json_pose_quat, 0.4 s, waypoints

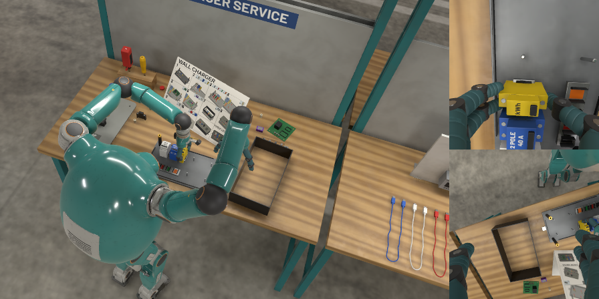R 284 -338 417, 0 0 -100, 0 100 0, 126, tips 0 -75 146, 12 74 147, -12 74 147. L 388 -29 57, 1 -1 -100, -96 -27 -1, 50, tips 0 33 144, 12 -34 146, -12 -34 146. Base. Camera -547 -723 1737, 52 27 -81, 55 -83 8
{"right": {"position": [0.284, -0.338, 0.417], "rotation": [0.000, -0.001, 1.000, -0.001], "gripper": 0.126, "thumb": [0.000, -0.075, 0.146], "index": [0.012, 0.074, 0.147], "middle": [-0.012, 0.074, 0.147]}, "left": {"position": [0.388, -0.029, 0.057], "rotation": [0.001, -0.795, 0.606, -0.008], "gripper": 0.050, "thumb": [0.000, 0.033, 0.144], "index": [0.012, -0.034, 0.146], "middle": [-0.012, -0.034, 0.146]}, "base": [0.000, 0.000, 0.000]}

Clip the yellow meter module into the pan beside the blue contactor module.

{"right": {"position": [0.283, -0.338, 0.418], "rotation": [0.001, -0.001, 1.000, -0.001]}, "left": {"position": [0.388, -0.029, 0.056], "rotation": [-0.001, -0.795, 0.606, -0.008], "gripper": 0.051, "thumb": [0.000, 0.035, 0.144], "index": [0.012, -0.036, 0.146], "middle": [-0.012, -0.036, 0.146]}}
